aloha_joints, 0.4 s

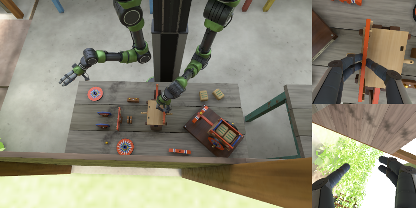R joints 67 -12 132 1 -71 -37, 321 -644 327, 72 -69 -11, 38 25 89, 66, tips 0 -42 145, 12 41 147, -12 41 147. L joints -33 -2 117 24 -82 122, 431 -31 163, 26 5 -97, 1 -100 -5, 2, tips 0 10 144, 12 -9 145, -12 -9 145. Torso joints 728. Base. Camera 811 -57 1302, -35 -2 -94, -2 100 -2
[-0.578, -0.037, 2.036, 0.413, -1.437, 2.121, 0.01, 0.000, 0.010, 0.144, 0.012, -0.009, 0.145, -0.012, -0.009, 0.145, 1.165, -0.207, 2.305, 0.010, -1.247, -0.642, 0.52, 0.000, -0.042, 0.145, 0.012, 0.041, 0.147, -0.012, 0.041, 0.147, 0.728, 0.000, 0.000, 0.000]

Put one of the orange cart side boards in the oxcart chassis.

[-0.575, -0.038, 2.030, 0.418, -1.439, 2.119, 0.00, 0.000, -0.011, 0.133, 0.012, 0.008, 0.138, -0.012, 0.008, 0.138, 1.164, -0.205, 2.307, 0.009, -1.250, -0.641, 0.52, 0.000, -0.042, 0.145, 0.012, 0.041, 0.147, -0.012, 0.041, 0.147, 0.727, 0.000, 0.000, 0.000]
